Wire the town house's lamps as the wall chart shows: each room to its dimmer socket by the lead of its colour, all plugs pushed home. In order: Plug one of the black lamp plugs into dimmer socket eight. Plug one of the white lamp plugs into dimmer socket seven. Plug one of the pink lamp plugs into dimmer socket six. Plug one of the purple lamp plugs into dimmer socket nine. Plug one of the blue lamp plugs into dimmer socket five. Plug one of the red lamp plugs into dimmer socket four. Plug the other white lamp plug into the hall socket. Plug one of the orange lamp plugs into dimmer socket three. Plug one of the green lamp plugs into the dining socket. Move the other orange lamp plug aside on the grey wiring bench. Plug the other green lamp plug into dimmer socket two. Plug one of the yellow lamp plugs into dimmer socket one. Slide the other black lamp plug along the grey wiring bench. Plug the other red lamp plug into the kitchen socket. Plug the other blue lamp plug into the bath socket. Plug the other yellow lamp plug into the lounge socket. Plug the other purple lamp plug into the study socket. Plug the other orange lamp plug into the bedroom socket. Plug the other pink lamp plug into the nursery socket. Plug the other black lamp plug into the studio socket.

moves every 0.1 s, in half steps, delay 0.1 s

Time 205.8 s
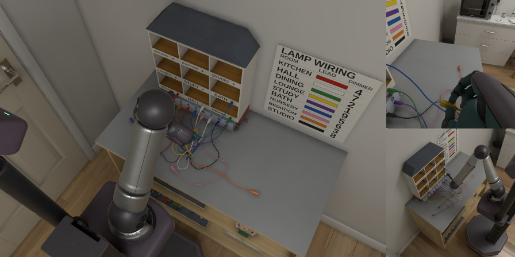C558 R488785426533586538576500435000t518536606i519556608m507545563r490543556l478542551e472672374

R406484636500492500500t503515492i503485490m500500499
R418488646500494500500t502512494i502488492r500501499
R427490650500494500500t503514493i503486491
R435494650t503516491i503485489
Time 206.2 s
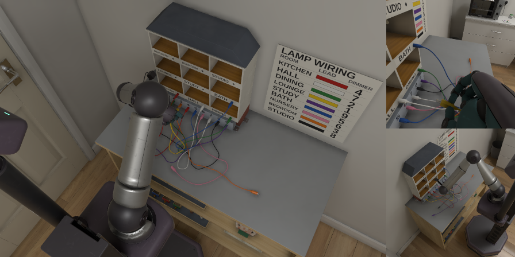C558 R472783449531587539579499438000t518536606i520556608m507545562r490543555l478542551e467680387

R452498645503492501500t503518490i503483488
R472502635503488501500t503519488i504482487
R500504612502482499500
R517506584502480499500
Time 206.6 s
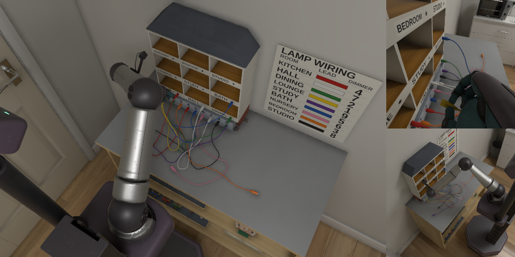C558 R464783474529587540581500442000t518536606i519556608m507545562r490544555l478542550e461692401

R521506550
hold
hold
Rt502515492i503485490
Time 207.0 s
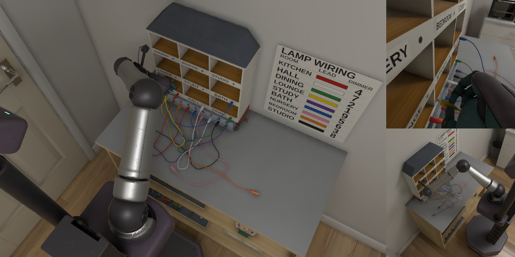C558 R466784483526587542585500448000t518536606i519556608m507545562r490544555l478542550e460697404

Rt502510495i502489493m500500499
Rt502509496i502491494
Rm500500501
Rm500500501
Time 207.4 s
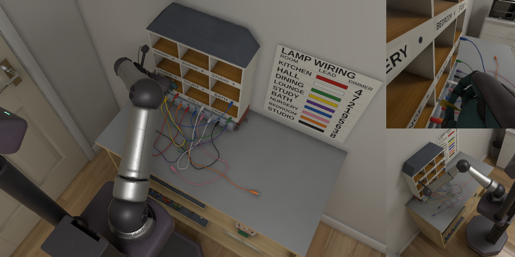C558 R466784483526587543586500448000t518536606i519556608m507545561r490544555l478542550e461697404

hold
R503498496
hold
hold
hold
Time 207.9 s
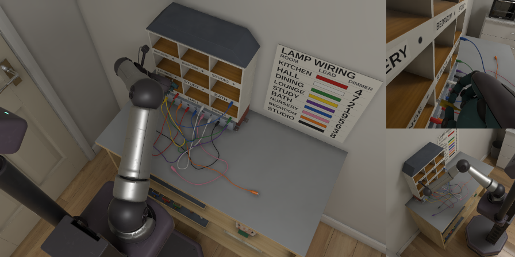C558 R466784483526587543586500448000t518535606i520556608m507545562r490544555l478542550e461697404

R502498499
R506500506
R511502512500502500500
R513504516
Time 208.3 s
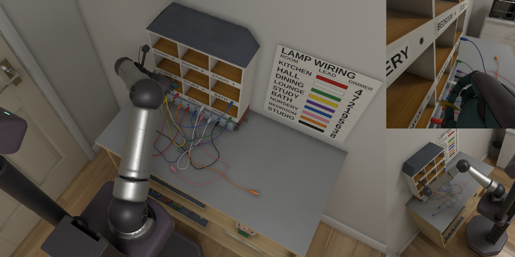C558 R467784484526587543586500448000t518535606i520556608m507545562r490544555l478542550e461697404

R512502514
R509500511
R508498510
hold
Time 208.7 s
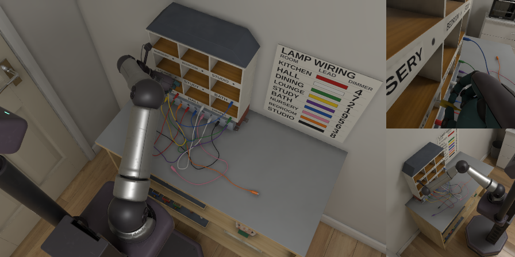C558 R469785486527587542585500447000t518535606i520556608m507545562r490544555l478542550e461699406

hold
hold
Rt502511494i501488492r500500501
Rt502513493i501486491
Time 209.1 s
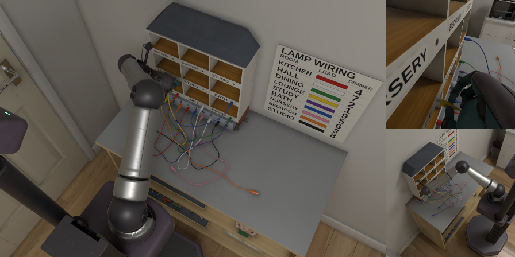C558 R469785487527587542585500447000t518536606i520556608m507545562r490544555l478542550e461700406

Rt502512494i501487492
R502494499t502509496i501490494r500500499
R502488499t503511494i501488492
R503486501t502513493i501486491
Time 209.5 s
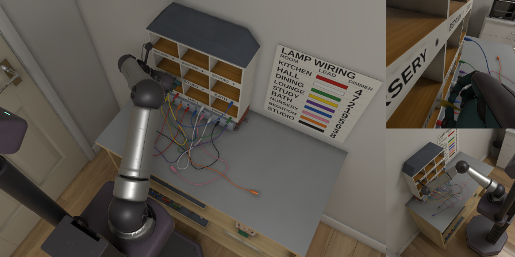C558 R469785487526587542585500448000t518536606i520556609m507545562r490543556l478542550e461700406

R505488504t503515492i503485490
R508492507t503513493i503487491
R508494510t503515492i503485490
R509496511t504517490i504484488
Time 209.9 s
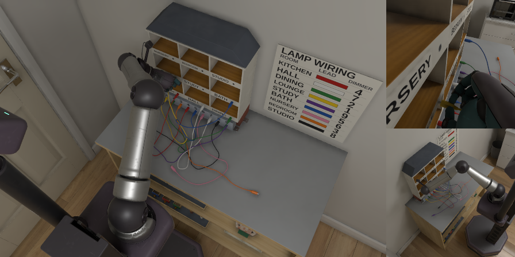C558 R470783488526587542585500447000t518536606i518556608m507545562r490543555l478542550e461700406

R509496513t504518489i504482487
R509496511t504519488i504481486
hold
hold
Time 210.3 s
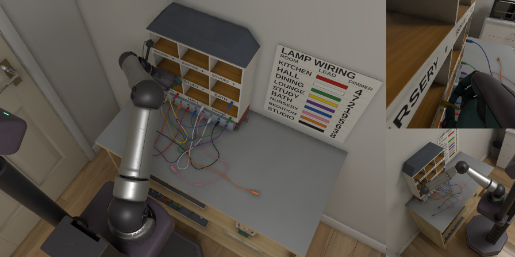C558 R470783489526587542585500447000t517536606i518556608m507545562r490543555l478542550e461701407

hold
R503496501t502510495i502489494
R501496497t501500500i500499500
Rt500498500i500502500
R499494494t500496500i499504499
R493478483t500493500i499508499m500499503r500499502l500499501
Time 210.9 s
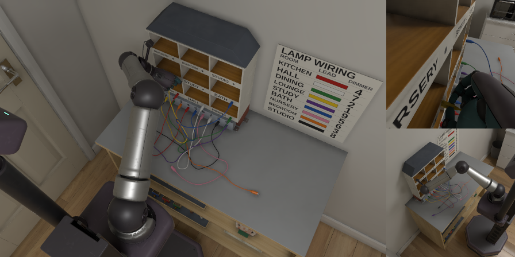C558 R470783489527587542585500448001t517535606i518558609m507545562r490543555l478542550e461700407

R485460469m500499506r500498506l501498505
R470444450t500498500r500499504l500498504
R454448434500496500500i500501500m500500506r500497504l501498506
R422478429500484500500i500499500m500500505r500499505
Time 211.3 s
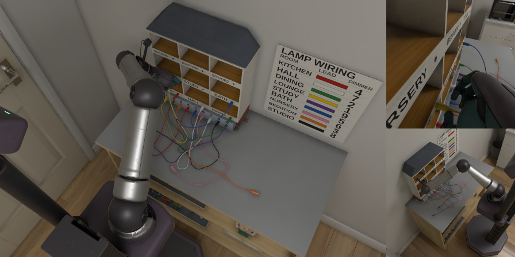C558 R468778486526587543585500448011t517529606i517565608m507544568r490542560l478540554e461696404

R393518431500472500500m500499505l501500504
R375554439500462500500r500501503l500500502
R371574444500456500500r500500502
R375592448498454501500
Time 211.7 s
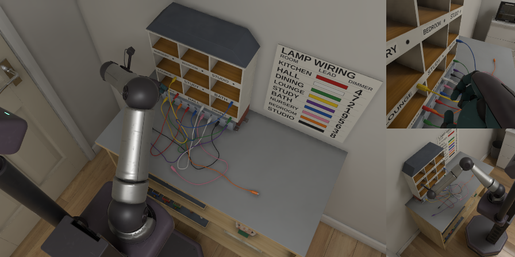C558 R450780474520586547592500462009t517530606i518564608m507543574r490541565l479539559e456689399

R382604448498452501500
R389614452499452503500
R397620454501452502500
R409624459501454502500
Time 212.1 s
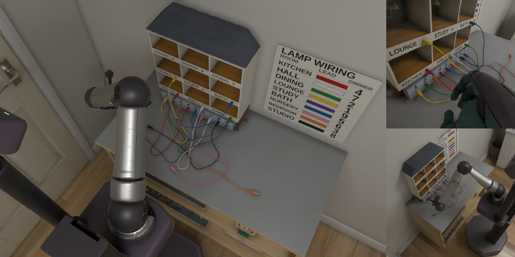C558 R432795467508587549599499485009t517530606i518564608m507543574r490540566l479539559e450693403

R423622467500454500500
R452612483500458500500
R476594497498464501500
R496560502498476501500
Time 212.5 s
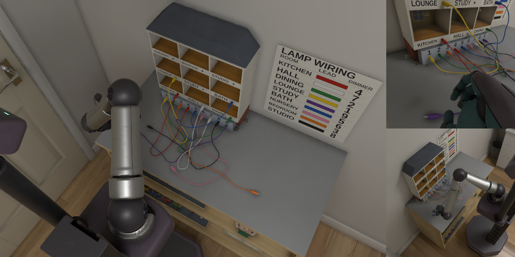C558 R417818462494587550599499514009t517530606i518564608m507543574r490540566l479539559e442706411

R501528502
R502506499
R501500497501498502500
hold
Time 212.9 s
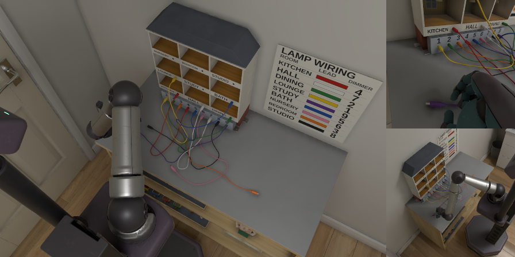C558 R416823462489587548598500522009t517530606i518564608m507543574r490540566l479539559e442708412

hold
hold
R502508515
R502518529
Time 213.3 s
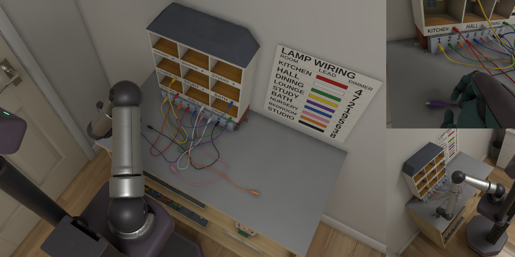C558 R416823462489587548597500522009t517530606i518564608m507543574r490540566l479539559e442708412

R502528537502500499500
R504530537
R502532524
R501528513
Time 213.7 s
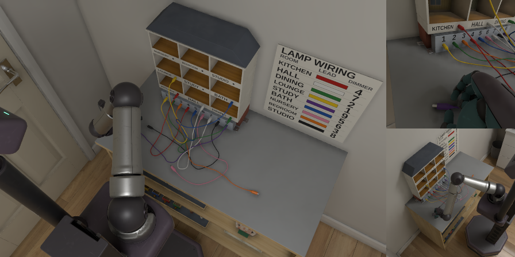C558 R417828469489587549598500522009t517530606i518564608m507543574r490540566l479539559e441713414

R502520504
R502508499
hold
R501500497
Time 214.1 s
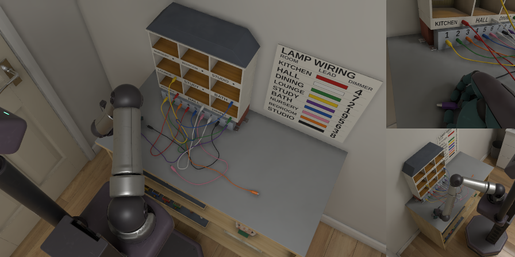C558 R417831470489586549597500522009t517530606i518564608m507543574r490540566l479539559e441716415

hold
hold
Rt500505500i501495500
R501498497
Ri501495500
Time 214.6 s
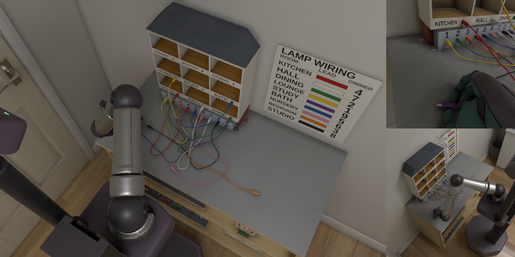C558 R417831470489586549597500522005t518532606i518562608m507543574r490540566l479539559e441716415

Ri500495500
R501496497t500499500i499500500
R501494497t500505497i501493496m500500499r500500499l500500499
R501482497t502514493i503486492m500500497r500500497l501500498
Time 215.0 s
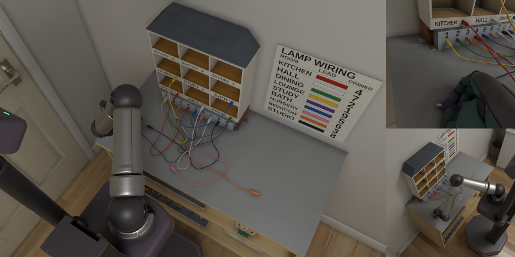C558 R417831470489586549598500522002t518533606i518559608m507543574r490540566l479539559e441716415

R501470497t502514493i503486492l501500497
R502460499t501510495i502491495m500500497r500500497
R502458499t500508496i502492496m500500497r500500497l501500497
R499468498m500500497
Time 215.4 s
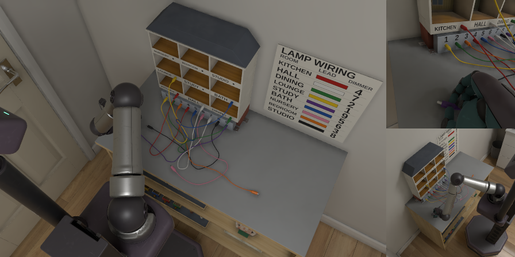C558 R417827470489586549598500522000t519535606i519556607m507543570r490540562l479539556e441713414

Rm500500497r500500497l500500498
Rm500500497l500500498
Rm500500497r499500497
hold
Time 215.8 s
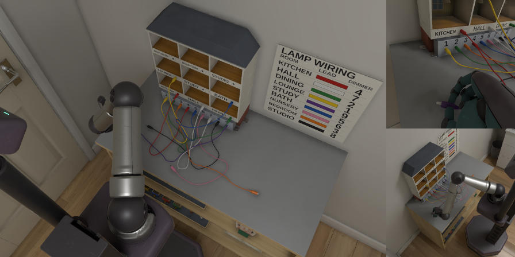C558 R417824470489586549598500522000t518535606i520556608m507543566r490540559l479539553e442710413

Rm500501498r500501498l500501499
R492492486500502500500
R475482463500504500500
R455472440500508500500m500501499r499501499l500501499
R442462420500510500500
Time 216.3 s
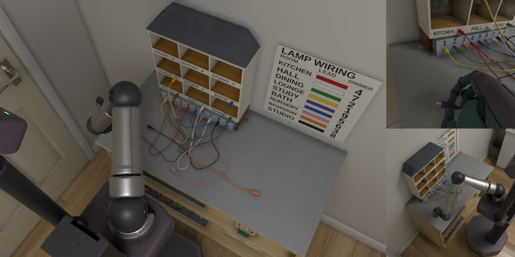C558 R415822467489586549598500521000t518535606i520556608m507544564r491541557l479540552e441709413

R439450406500514500500e466472484
R443436397500516500500t501510494i500490494r500502499l500501499
R458418391500522500500t501512494i501488493
R479398388500526500500t502513493i503487492
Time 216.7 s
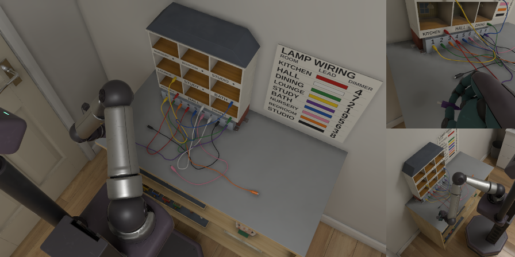C558 R405814452493586550599500513000t518536606i518556607m507545563r490542556l478541551e436704410

R518390403500530500500t502515491i503485490
R567392435499532498500t502517490i504484489
R612404470499532498500t502518489i504483488
R639418499500532500500t502519489i504481488
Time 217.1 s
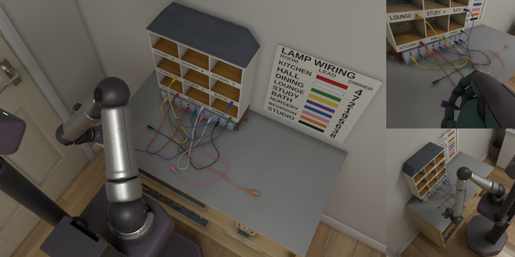C558 R412795437503586550600500494000t519536606i519556608m507545563r490543556l478542550e441688400

R652430514500530500500
R657442523500528500500t502517490i504483488
R660454528500526500500t501513493i503487491m500500499
R662466536500524500500t500508496i502491494r500501499
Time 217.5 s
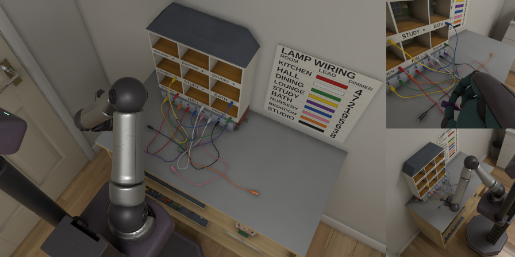C558 R438785441511586549598500478000t519536606i519556608m507545563r490543556l478542550e455677388

R661478544500522500500
R663488547499520498500
R661494548499518498500
R661496548500518500500r500500501e561514491
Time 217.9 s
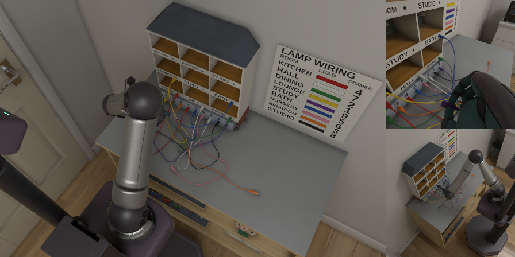C558 R461782447516587547595500468000t519535606i519556608m507545562r490544555l478542550e463675383

R653498553502520499500t500511494i502489493m500500501e560522501
R638500559502522499500t501513493i503487492
R613506563502522499500t501515491i502485489
R581508565502522499500t502517490i502484488
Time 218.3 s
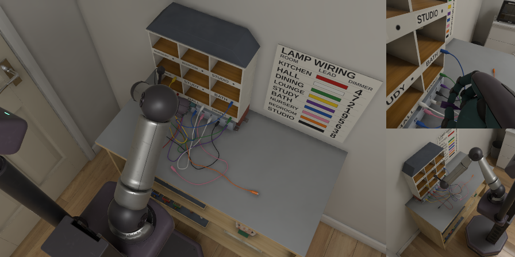C558 R486782457521587545590500457000t518535607i519556608m507545563r490544556l478542550e473679383

R553508551502518499500t502519489i504482487
R526504531t502518490i504483488
Rt501513493i503487491m500500499r500500499
Rt501509495i502491494
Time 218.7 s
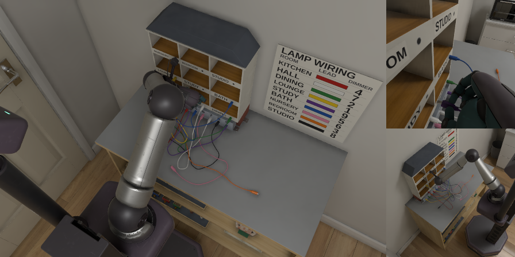C558 R495784465526587543586500449000t518535607i519556608m507545563r490544556l478542550e476685389

R501498497
R501498497500500500500
hold
hold
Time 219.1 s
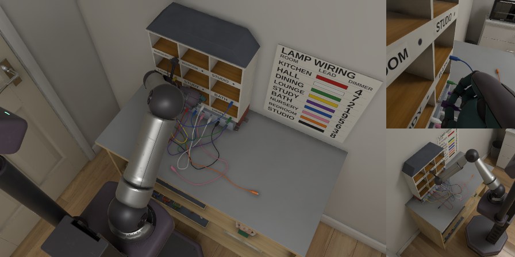C558 R495784465526586543586500448000t518535606i519556608m507545562r490544555l478542550e476686389

R507500505
R515502515
R517504518
R514502517
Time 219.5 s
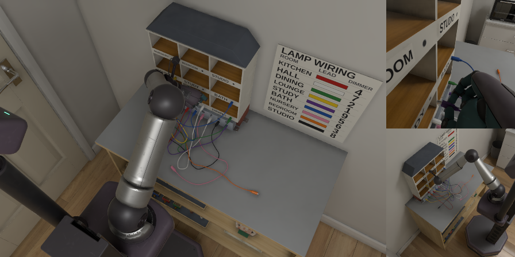C558 R497784467526587543586500448000t518535606i519556608m507545562r490544555l478542550e477687390

R509500513
R509498511
hold
hold
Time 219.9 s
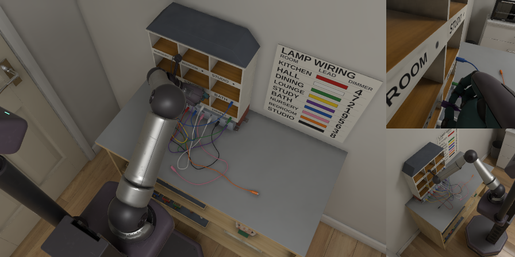C558 R499784470526587543586500448000t518535606i519556608m507545562r490544555l478542550e477688391

hold
Rt501511495i503488493m500500501r499500500
Rt501513493i503487491
Rt501515492i503485490
R502496499t502518490i504483488
R502492499t502519489i504481486
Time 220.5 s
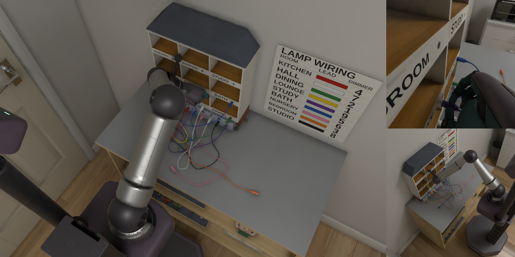C558 R499784470526586543586500448000t518535606i519556608m507545563r489544555l478542550e477689392

R503490501t502519488
R506492503
R507492508
R509494511
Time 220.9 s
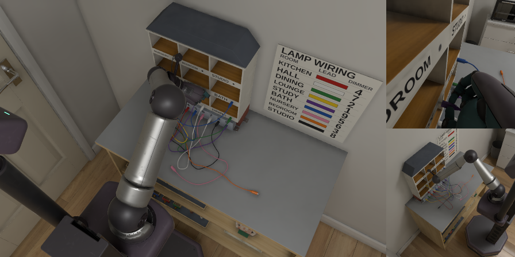C558 R499784470526587543586500448000t517536606i519556608m507545563r489544555l478542550e478689391

R509494513
R510496515
R509496511
hold
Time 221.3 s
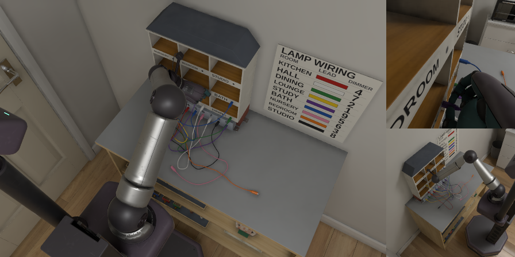C558 R500783472526587542586500448000t517536606i519556609m507545563r489544555l478542550e478689392

R507496508
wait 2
R504496503t502510495i502489493
R502496499t501500500i500499500
R501496497t500498500i500502500
R499494494t500496500i500504500
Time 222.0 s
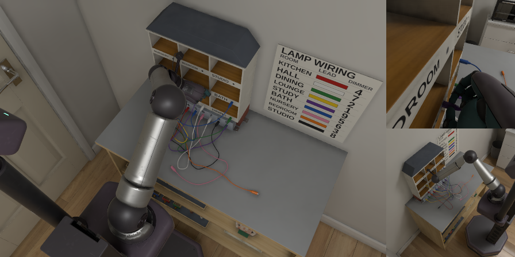C558 R500783472526586543586500448001t516535606i518557609m507545563r489544555l478542550e478689392

R494478485t500493501i499509499m500499503r500499502l500499501
R485460469t501493501m500499507r501497504l500499503
R475446450t501498500i499504500m500498507r500498506l501498506
R471444427500504500500m500500506r500499504l501499504
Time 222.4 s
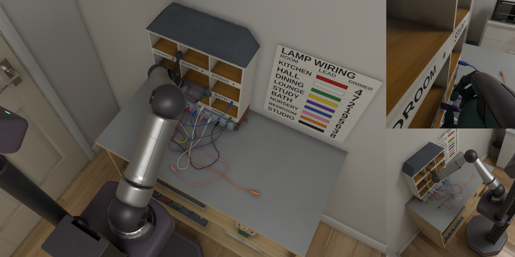C558 R499779470526586543586500448012t517528607i518565608m507544568r490541558l478541552e477685388

R490462398500514500500i500499500m499500504
R513486374500526500500m499500503r500500502l500500502
R538508358498536501500
R553520352498542501500r500500502
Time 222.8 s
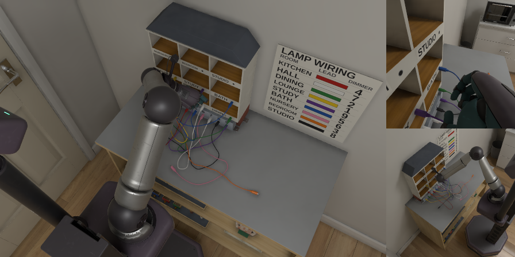C558 R497774456529586542582500443010t517529606i517565608m506543573r490541562l478540556e475677380

R561528350498544501500r500500502l501500502
R564534351500546500500m500501501r500500502
R569546357500546500500
R571558365500546500500r500499501l500500501
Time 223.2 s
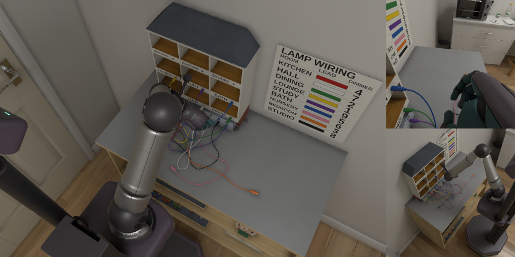C558 R508779428539586532564500423010t517529606i517565608m506543574r490541565l479539559e477672371

R576570373498546501500r500499501
R577580382498546501500
R580588388498546501500
R581590391500546500500
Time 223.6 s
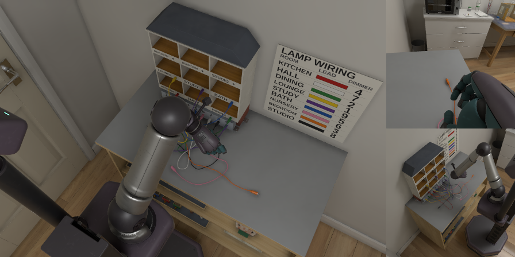C558 R520791407545587521541500409010t517529606i517565608m506544574r490540566l478539559e485677371

R581592391500544500500
R581592394500544500500e578566500
R575596404500546500500
R568596421500548500500
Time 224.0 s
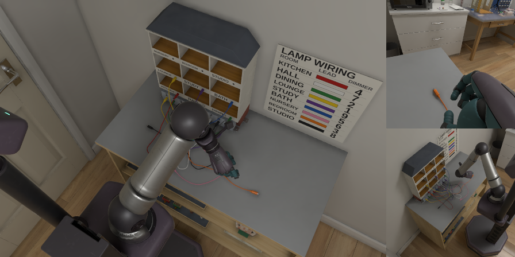C558 R533804391549587510520500402010t517529606i517565608m506544574r490540566l478539559e494684372

R550590454500546500500
R533578482500542500500
R515552498500528500500
hold
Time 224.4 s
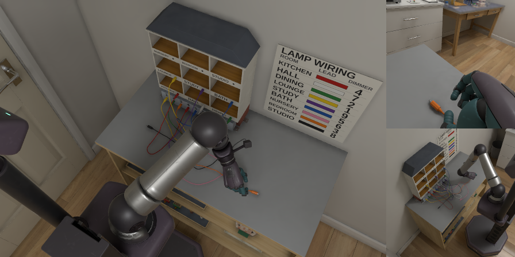C558 R542820381550587496493500400010t517529606i517565608m506544574r490540566l478539559e506698374

R500508500
hold
hold
hold
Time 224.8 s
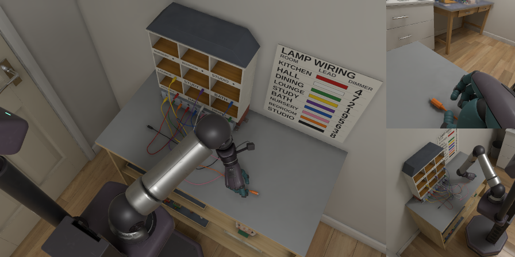C558 R543823381549587493487500401010t517529606i517565608m506544574r490540566l478539559e508702375

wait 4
R518514492
R536530482
R541544480
R531544485
